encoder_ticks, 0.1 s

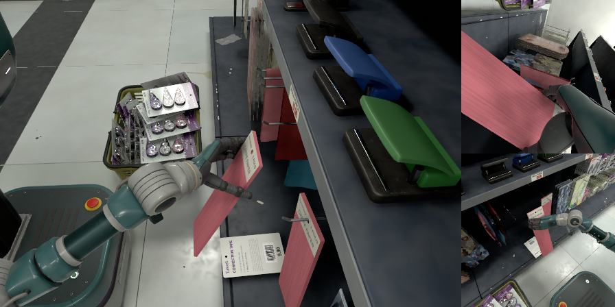R joints 5 20 -19 116 -138 43 85, 550 -36 405, 92 3 -39, -3 100 -1, 96, tips 19 -9 123, 21 109 121, 4 102 124, -13 105 121, -30 103 103. Torso joints 323. Camera 482 -536 963, 6 71 -70, 100 -7 1
2102,2276,1834,3362,477,2537,3011,96,19,-9,123,21,109,121,4,102,124,-13,105,121,-30,103,103,323

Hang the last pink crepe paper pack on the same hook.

2086,2376,1881,3358,612,2503,2961,84,17,-4,124,22,104,123,4,98,124,-12,101,122,-31,105,102,323
